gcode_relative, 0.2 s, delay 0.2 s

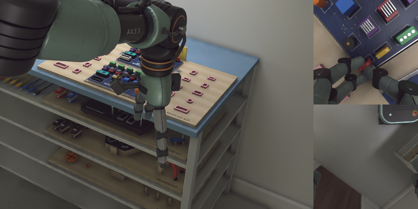R 328 -369 1069, 0 0 -100, 0 100 0, 126, tips 0 -75 146, 12 74 147, -12 74 147. L 525 261 825, -6 -17 -98, -5 98 -17, 0, tips 0 5 144, 12 -10 146, -12 -1 144. Base. Camera 127 -1007 1584, 26 79 -55, 96 -27 6

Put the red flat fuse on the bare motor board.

T1 G91 G1 X0.4 Y0.1 Z-0.1
T2 G91 G1 X0.5 Y0.1 Z0.7 A0.0 B0.0 C0.0 S24.3
T2 M100 (thumb) 0.0 15.4 1.5
T2 M100 (index) 0.0 -17.0 0.2
T2 M100 (middle) 0.0 -16.8 2.4
